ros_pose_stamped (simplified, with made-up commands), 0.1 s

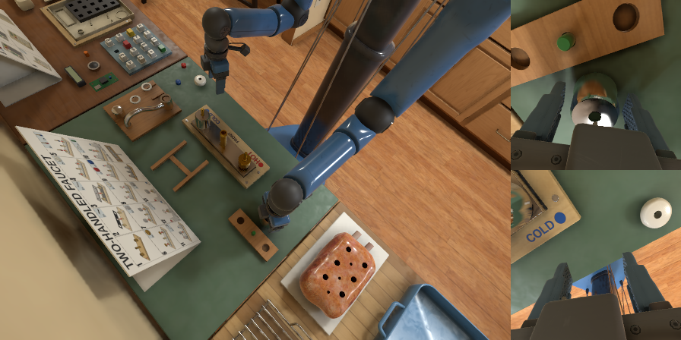R 388 -243 981, 0 0 -100, -36 -93 0, 62. L 559 203 904, 0 0 -100, -50 -87 0, 70. Base. Camera 806 243 1702, -37 -21 -91, -71 69 13
right_pose: {position: {x: 0.3885, y: -0.2429, z: 0.9812}, orientation: {x: 0.983, y: -0.183, z: -0.001, w: 0.001}}
right_gripper: {position: 0.0622}
left_pose: {position: {x: 0.5587, y: 0.2034, z: 0.9044}, orientation: {x: 0.966, y: -0.258, z: -0.002, w: 0.001}}
left_gripper: {position: 0.0703}
base: {forward: 0.0000, left: 0.0000, turn_left: 0.000}

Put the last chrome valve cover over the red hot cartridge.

right_pose: {position: {x: 0.3884, y: -0.2430, z: 0.9811}, orientation: {x: 0.983, y: -0.183, z: -0.002, w: 0.001}}
left_pose: {position: {x: 0.5588, y: 0.2034, z: 0.9021}, orientation: {x: 0.966, y: -0.258, z: -0.001, w: 0.001}}
base: {forward: -0.0001, left: 0.0001, turn_left: 0.000}
